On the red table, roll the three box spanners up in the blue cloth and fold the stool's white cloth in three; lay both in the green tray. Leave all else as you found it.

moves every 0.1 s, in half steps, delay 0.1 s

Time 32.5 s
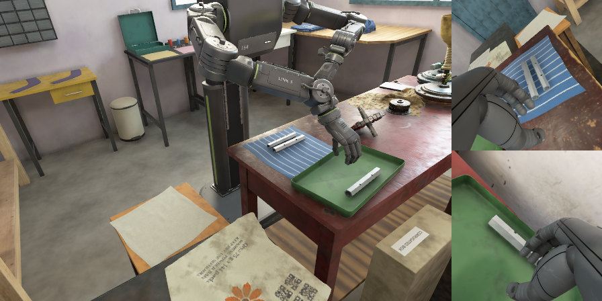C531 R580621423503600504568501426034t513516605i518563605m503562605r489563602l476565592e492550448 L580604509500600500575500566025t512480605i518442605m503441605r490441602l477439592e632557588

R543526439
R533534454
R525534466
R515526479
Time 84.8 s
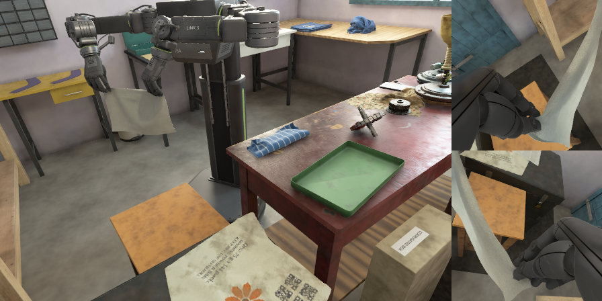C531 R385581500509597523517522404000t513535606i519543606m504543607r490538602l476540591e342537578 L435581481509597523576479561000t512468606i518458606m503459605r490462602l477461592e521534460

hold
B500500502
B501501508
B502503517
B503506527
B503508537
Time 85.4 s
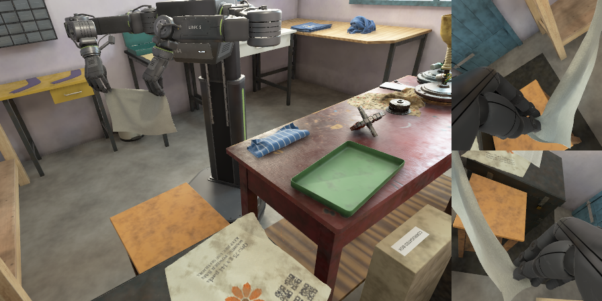C531 R388581497508597523520521404000t513535606i519543606m504543607r490538602l476540591e342537571 L438581479508597523574479563000t512468606i518458606m503459605r490462602l477461592e527534461

B504509546
B505511554
B506512561
Lt502483494 B506514568
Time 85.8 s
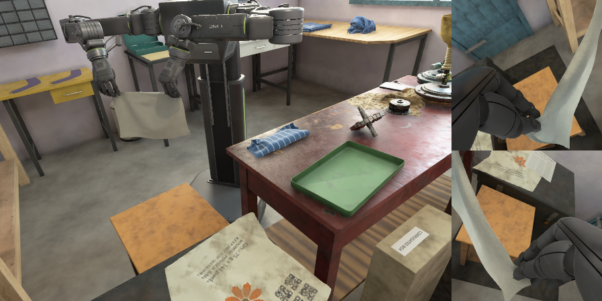C531 R403581482505597524533522408000t513535606i519543606m504543607r490538602l476540591e348537548 L455581472505597524565479573000t512468606i518458605m503459605r490462602l477461592e547534466

B506514574
Ri498489496 B507516578
B507516582
B507517584
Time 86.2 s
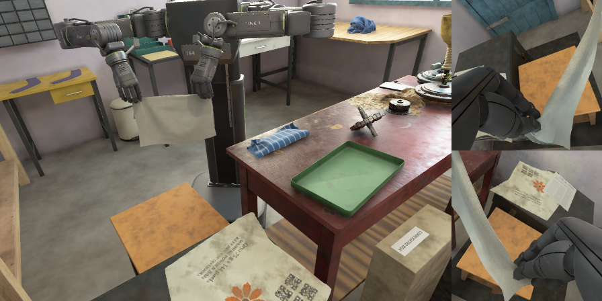C531 R433581462499597525554522419000t513535606i519543606m504543607r490538602l476540591e361537516 L486581464499597524545479587000t512468606i518458605m503459605r490462602l477461592e574534480

Rt501519494 B507517586
B508517585
B507517584
B507517581
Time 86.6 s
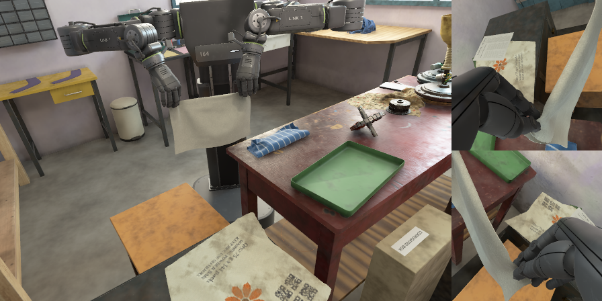C531 R463581451493597524570522432000t513535606i520543606m504543607r490538602l476540591e384537485 L514581465494597524525479594000t512468606i518458605m503459605r490462602l477461592e599534502

B507516578
B507514574
B506513568
R499500502498500499500 B505512561
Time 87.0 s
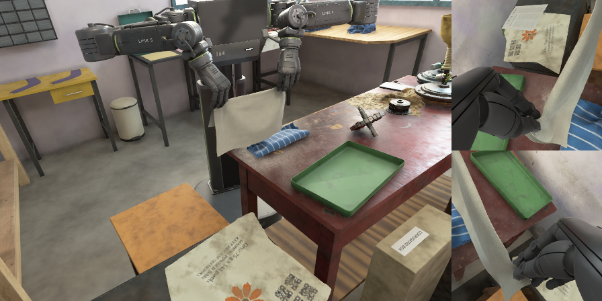C531 R495580447488597522583522449000t513535606i520543606m504543607r490538602l476540591e410537463 L543581471488597522504479598000t512468605i518458605m503459605r490462602l477461592e616534526

B504511553
B504509545
B504507536
B503505527
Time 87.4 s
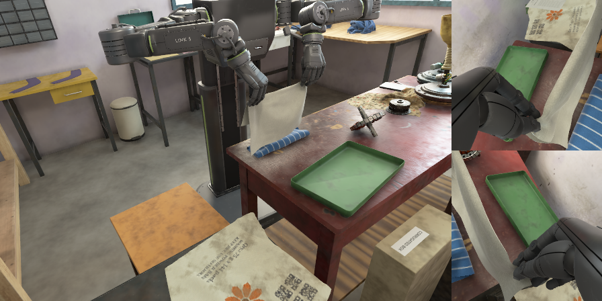C531 R517581448485597519590521462000t513535606i520542606m504543607r490538602l476540591e429537452 L560581480485597520490479597000t512468605i518458605m503459605r490462602l477461592e625534542

B501503517
hold
hold
hold
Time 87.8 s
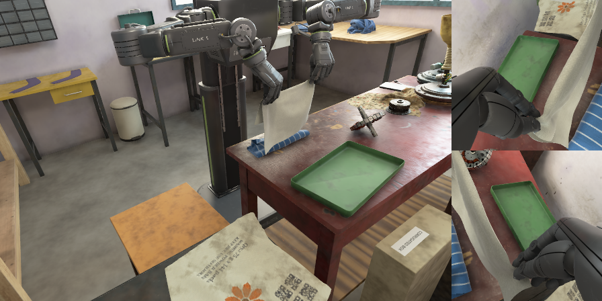C531 R523581449485597519592521466000t513535606i520542606m504543607r490538602l476540591e433537450 L565581482485597519485479597000t512468605i518458605m503459605r490462602l477461592e626534546

hold
hold
hold
hold
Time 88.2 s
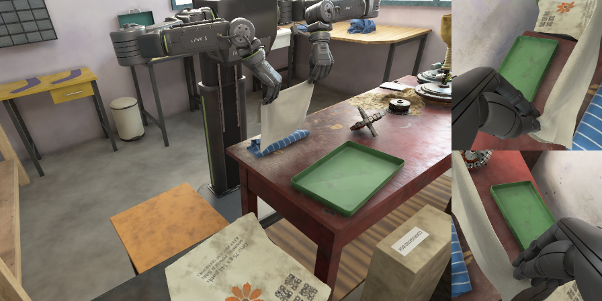C531 R523581449485597519592521466000t513535606i520542606m504543607r490538602l476540591e433537450 L564581482485597519486479597000t512468605i518458605m503459605r490462602l477461592e626534546

hold
hold
hold
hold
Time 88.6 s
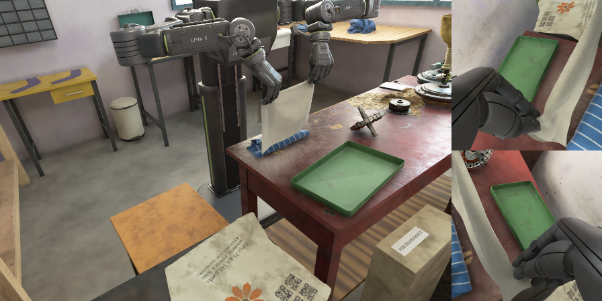C531 R523581449485597519592521466000t513535606i520542606m504543607r490538602l476540591e433537450 L564581482485597519486479597000t512468605i518458605m503459605r490462602l477461592e626534546

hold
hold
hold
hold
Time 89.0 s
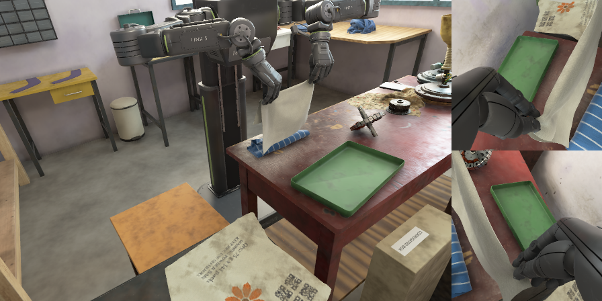C531 R523581449485597519592521466000t513535606i520542606m504543607r490538602l476540591e433537450 L564581482485597519486479597000t512468605i518458605m503459605r490462602l477461592e626534546

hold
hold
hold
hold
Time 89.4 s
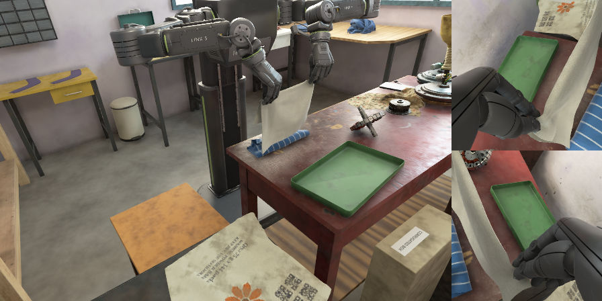C531 R523581449485597519592521466000t513535606i520542606m504543607r490538602l476540591e433537450 L564581482485597519486479597000t512468605i518458605m503459605r490462602l477461592e626534546

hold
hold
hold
R500502503 L500502503
R507516511497504497500 L504516511497498497500e504498508
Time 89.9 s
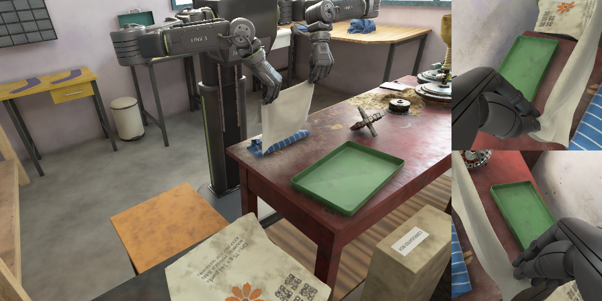C531 R523581449485597519592521466000t513535606i520542606m504543607r490538602l476540591e433537450 L564581482485597519486479597000t512468605i518458605m503459605r490462602l477461592e626534546

R514534517493506496500 L506536521494494495500e505508512
R522552524490510497500 L513554529492490494500e507520519
R528562523487512494500 L517562527489490491500e510528522
R536558501486512491500 L529558506488490490500
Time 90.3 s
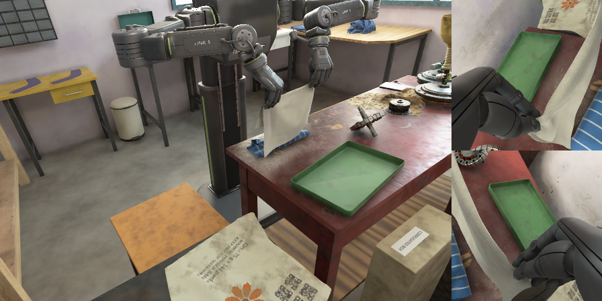C531 R526587451487598515590518461000t513535606i520542606m504543607r490538602l476540591e435539449 L566588485487598515481483597000t512468605i518458605m503459605r490462602l477461592e627536549

R545548477485512490500 L541548479487492487500
R550540456485512490500 L547542459487494487500
R551542449485512490500 L548542449487496487500
R546550448486514488500 L545550449488496490500
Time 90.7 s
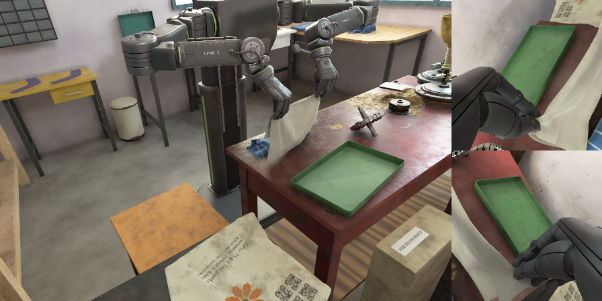C531 R534596445493599508588509453000t513535606i520542606m504543607r490538602l476540591e440544448 L574596479494600508476491597000t512468605i518458605m503459605r490462602l477461592e627540550

R543562452488514490500 L543560452488496490500
R540568455488514490500 L540568455488496490500
R537574455488514490500e538538495 L539574460488496490500e491538489
R535574461486514488500 L534574463488496490500
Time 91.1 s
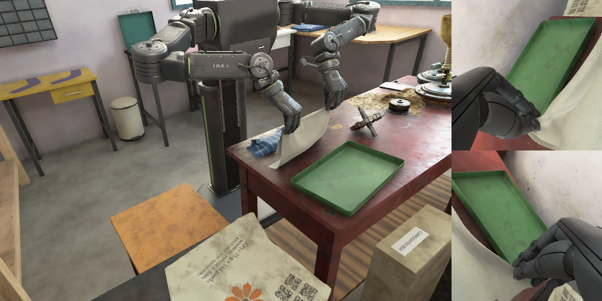C531 R540605438498600503585503447000t513535606i520542606m504543607r490538602l476540591e446549446 L580605472498600502474497597000t512468605i518458605m503459605r490462602l477461592e626546548

R524572471485512487500 L526572472486498488500
R501558498480510483500 L503558497483500486500
R475542526477506481500 L480542527481502482500
R460532548477504481500 L460532548480502483500
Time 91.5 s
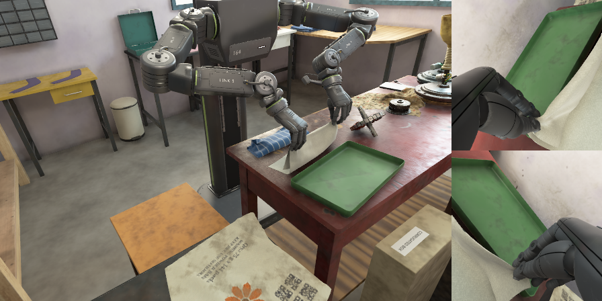C531 R542615435506600493582492443000t513535606i520542606m504543607r490538602l476540591e446556448 L582615470505600495474507596000t512468605i518458605m503459605r490462602l477461592e625552548

R453530557480502481500 L452530554482500485500e492544506
R454536555481502482500 L454536552483500486500e487546503
R458542551481504482500 L456542549485500487500e484548500
R463548545481504482500 L461546543485500487500
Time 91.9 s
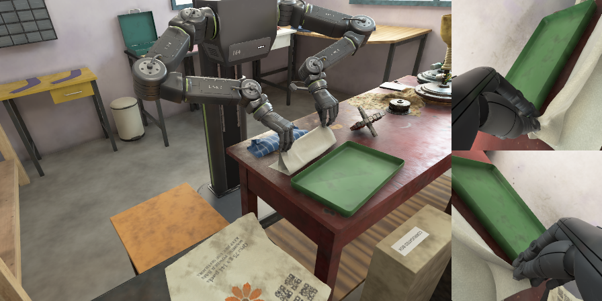C531 R535620443515597482579477443000t513535606i519542606m504543607r490538602l476540591e438563453 L575620477513598485476518595000t512468605i518458605m503459605r490462602l477461592e623560549

R467550540483504483500 L467548540486500488500
R471548535483502483500 L471548535488500490500
R476544529483502486500r500501500 L476546529488500490500t502484494l500499500
R481540523485502487500t501511496i498496498m500498497r499505500l499505501 L481542523489500491500t502490496i499503498m501499499r499495501l499495501
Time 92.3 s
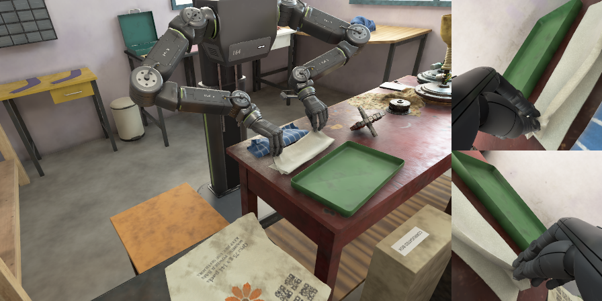C531 R531628448523593473575465444000t513535606i519542606m504543607r490538602l476540591e433569458 L571628483519596478477526594000t512468605i518458605m503459605r490462602l477460592e620568549

R487534518488500490500t500497499i499508501m499508499r499513501l499513501 L486536517491500492500t501503499i500491501m501490500r499486501l498486501e484544513
R493524512t500489498i499515500m500512499r500516500l500518501 L493524512t501511499i500485501m501487500r499483501l500483500e488534514
R496512507495500496500t501484498i499516499m500515499r500517501l501516500 Lt501513500i500483500m500485500r500483501
Rt500486499r501509499l501509499 Li499490498r501490499
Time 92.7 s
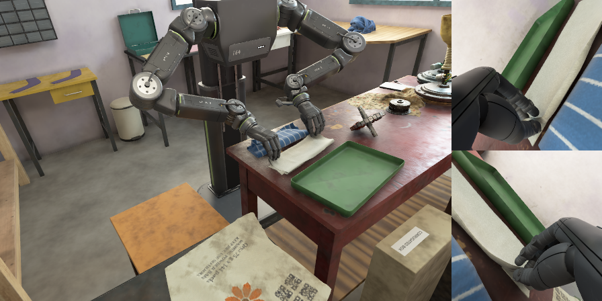C531 R529632450528591468574459446019t513524604i518556605m503556605r489556603l476558592e431573461 L569632485522594474478530593020t512477605i518445606m503445605r489443603l476444592e618573551

Rt500493500i499505500m500505500r500506499l501505499 L499500502t500505500i500494499l501495500
Ri500501500r500502499
hold
R499498502t500498500i500501500m500502500r500503500l500502500 L499498502t500501500i500499500m500499500r500499500l500498500
R496488502503496505500t500497500i500503500m500503500l500503500e499482492 L501488506503502503500t500503500i500497500m500497500r500497500l500496500
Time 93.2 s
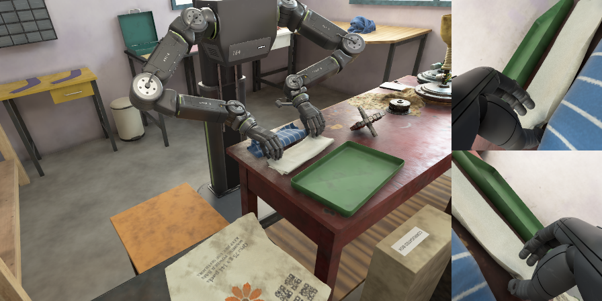C531 R529632450528591468573459446026t513520604i518559605m503559606r489559602l477561592e431574461 L569632484522594474478531593026t513480605i518441606m503441605r490441602l477440592e618574551

R492476504506494508500e494468485 L499478510506504505500
R494464501510490513500 L501468508510506506500
R500460497514488517500 L502464504512506507500
R519460490518484523500 L506462484517506511500
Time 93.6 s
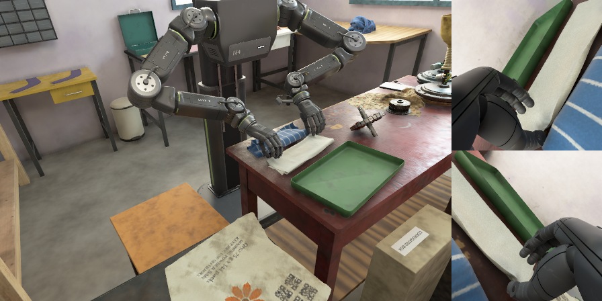C531 R528629450525593472577464447032t513517604i518562605m503561606r489562602l477564592e431568459 L569630486520595477479527594031t512483605i518439606m503438605r490438602l477436592e620571552

R538462482521480525500 L511462462518504515500
R553464477524478528500 L516462446522504518500
R559464473524478528500 L518464437522502518500e508446468
R553468477522480524500 L516468443519502518500
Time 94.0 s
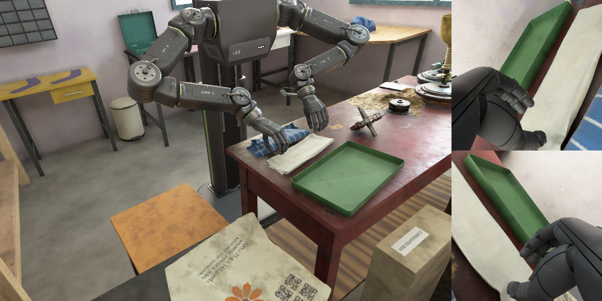C531 R533624448514598484586480453032t513517604i518562605m503562606r489562602l477564592e438561452 L570624480512598487480515597031t512483605i518439606m503438605r490438602l477436592e622564549

R541474482517484517500 L513474453514502514500
R526482491512490510500 L506482471
hold
hold
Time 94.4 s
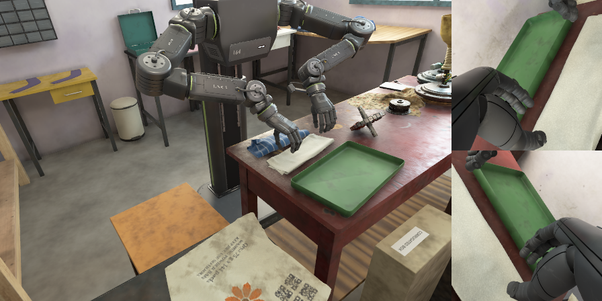C531 R540621445505600494591493459032t513517604i518562605m503562606r489562602l477564592e444556448 L572621473505600495480506598031t512483605i518439606m503438605r490438602l477436592e622559546

hold
hold
hold
R503510500502506501500 L504510498502490501500
R507522495503512503500 L507522495505480504500
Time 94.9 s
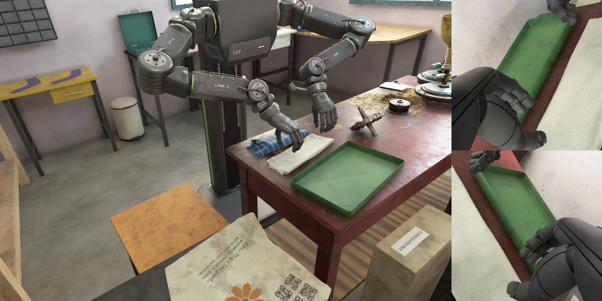C531 R540620445505600495591494459032t513517604i518562605m503562606r489562602l477564592e445556448 L572620473504600495480506598031t512483605i518439606m503438605r490438602l477436592e622559545

R512536489506520505500 L511534491506470505500
R514546483508526509500 L512540486506462508500
R515550482509528511500 L513544485508460509500
R514550483509528508500 L514546483508458509500
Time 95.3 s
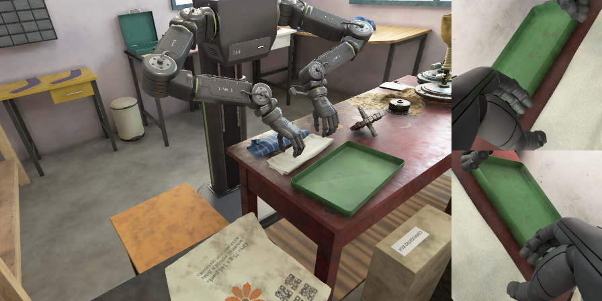C531 R542626443501600498586498450032t513517604i518562605m503562606r489562602l477564592e450560448 L574625471502600498465502594031t512483605i518439606m503438605r490438602l477436592e619564543

R512540489506522505500 L513542487508464506500e478524476
R508532494505514504500e526516501 L509536492505472504500
R503524497e518508500 L505530497
R501520498 L501524498502492501500
